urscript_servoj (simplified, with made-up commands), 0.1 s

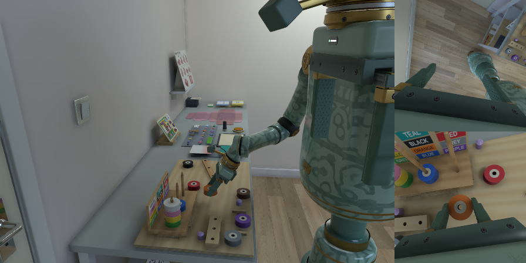R joints 8 31 -39 110 26 -83 74, 417 -207 71, 55 -3 -84, -6 -100 0, 51. L joints 17 138 -16 115 162 -91 32, 292 449 500, 0 0 -100, 0 -100 0, 110. Torso joints 451. Base. Camera 441 725 611, 2 -95 -31, -100 -1 -3
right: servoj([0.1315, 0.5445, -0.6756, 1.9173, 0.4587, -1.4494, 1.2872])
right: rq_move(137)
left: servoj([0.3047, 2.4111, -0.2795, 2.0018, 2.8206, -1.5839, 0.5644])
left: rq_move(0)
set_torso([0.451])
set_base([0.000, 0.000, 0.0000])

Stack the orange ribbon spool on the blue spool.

right: servoj([0.2028, 0.4822, -0.6687, 1.9477, 0.4737, -1.5806, 1.3302])
right: rq_move(156)
left: servoj([0.3042, 2.4107, -0.2794, 2.0021, 2.8198, -1.5831, 0.5645])
